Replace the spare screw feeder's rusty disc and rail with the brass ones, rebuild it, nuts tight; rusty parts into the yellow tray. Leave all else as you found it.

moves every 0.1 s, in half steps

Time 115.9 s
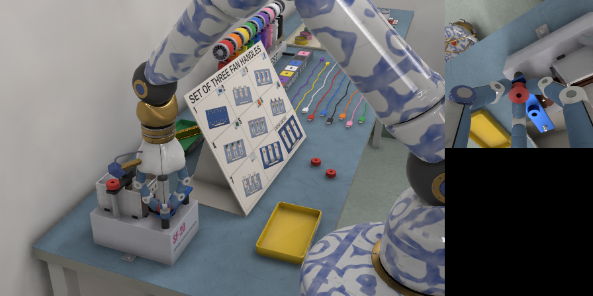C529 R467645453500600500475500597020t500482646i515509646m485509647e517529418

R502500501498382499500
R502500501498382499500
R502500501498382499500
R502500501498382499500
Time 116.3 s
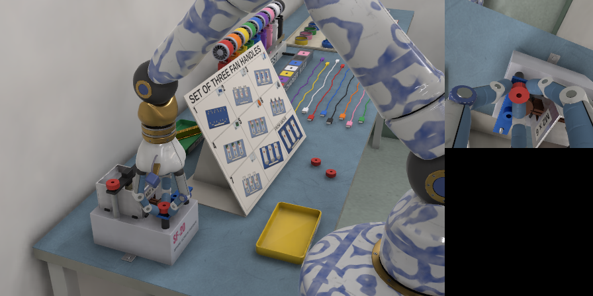C529 R467645453500600500411500545020t500482646i515509646m485509647e520528425

R502500501498382499500
R502500501498382499500
R500500500498382499500
R500500500500382500500
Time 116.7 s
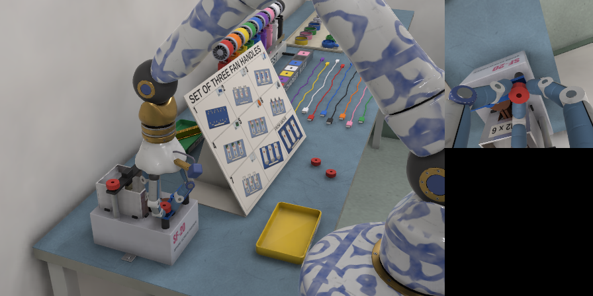C529 R467645453500600500407500462020t500483646i515510646m485509647e524529431

R502500501500382500500
R502500501498382499500
R500500500498382499500
R500500500500382500500
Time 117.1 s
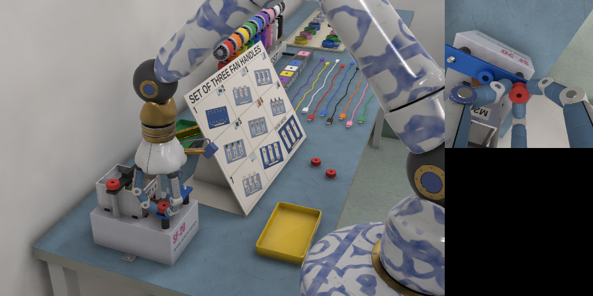C529 R467645453500600500467500406020t500483646i515510646m485509647e527530438

R503500499500382500500
R502500501500382500500
R502500501498382499500
R500500500498382499500t500513494i485488491
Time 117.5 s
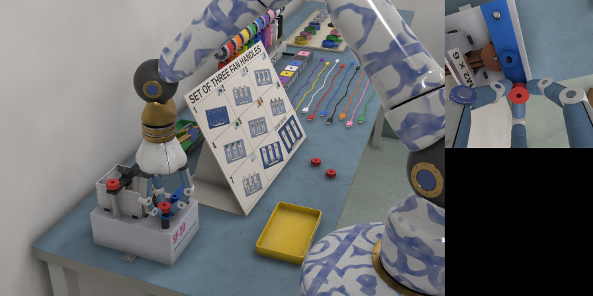C529 R467645453500600500549500413020t500482646i515510646m484509647e531533445

R500500500500382500500
R500500500499390502500
R502500501499430502500
R502500501500472500500
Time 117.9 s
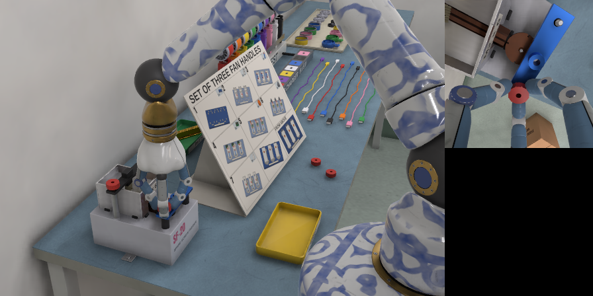C529 R468645453500600500591500459020t500482646i515509646m484509647e534536451

Rt500512494i487491492m516491491
R500500500t500513494i486490491m518490490
Rt500508496i491493495m512493494
Rt500503499i497498499m504498499
Rt500499500i501500500m499500500
R500500500500502500500t500499500i501501500m499501500
